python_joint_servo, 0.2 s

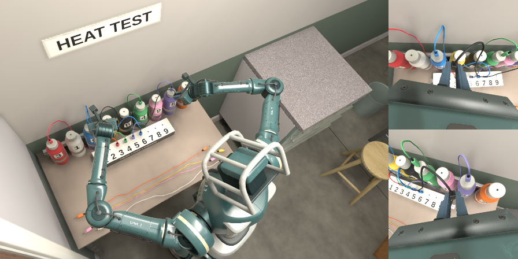R joints 103 59 -102 112 72 -57 42, 543 -225 253, 58 18 -80, 30 -96 0, 13. L joints 99 37 -92 83 82 -60 23, 642 143 296, 55 -26 -80, -44 -90 -2, 13. Torso joints 403. Base. Camera 47 435 1545, 21 -41 -89, -71 -69 15
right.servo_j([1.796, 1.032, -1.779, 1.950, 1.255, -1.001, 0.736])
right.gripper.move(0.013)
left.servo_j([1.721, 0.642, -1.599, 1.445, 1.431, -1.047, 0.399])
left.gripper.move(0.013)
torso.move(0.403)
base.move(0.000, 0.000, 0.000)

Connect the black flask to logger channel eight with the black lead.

right.servo_j([1.706, 0.922, -1.800, 2.045, 0.911, -0.982, 1.113])
right.gripper.move(0.000)
left.servo_j([1.710, 0.579, -1.636, 1.575, 1.181, -0.972, 0.746])
left.gripper.move(0.000)
torso.move(0.405)
